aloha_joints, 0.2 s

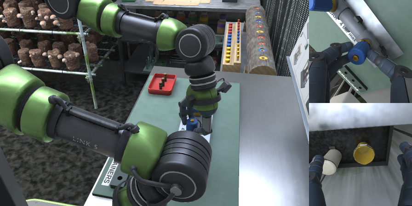R joints 5 45 31 -3 -116 -5, 624 -271 88, 0 0 -100, 100 0 0, 126, tips 0 -75 146, 12 74 147, -12 74 147. L joints -16 43 42 13 -66 143, 682 49 118, -19 24 -95, 62 -73 -31, 22, tips 0 19 145, 12 -21 147, -12 -20 147. Torso joints 829. Base. Camera 728 -549 617, -20 79 -58, 98 21 -4
[-0.284, 0.751, 0.727, 0.219, -1.150, 2.493, 0.18, 0.000, 0.019, 0.145, 0.012, -0.021, 0.147, -0.012, -0.020, 0.147, 0.081, 0.780, 0.549, -0.058, -2.024, -0.088, 1.00, 0.000, -0.075, 0.146, 0.012, 0.074, 0.147, -0.012, 0.074, 0.147, 0.829, 0.000, 0.000, 0.000]

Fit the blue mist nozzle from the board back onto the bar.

[-0.283, 0.730, 0.763, 0.349, -1.304, 1.994, 0.06, 0.000, 0.008, 0.141, 0.012, -0.011, 0.144, -0.012, -0.010, 0.143, 0.081, 0.781, 0.548, -0.058, -2.024, -0.087, 1.00, 0.000, -0.075, 0.146, 0.012, 0.074, 0.147, -0.012, 0.074, 0.147, 0.829, 0.000, 0.000, 0.000]
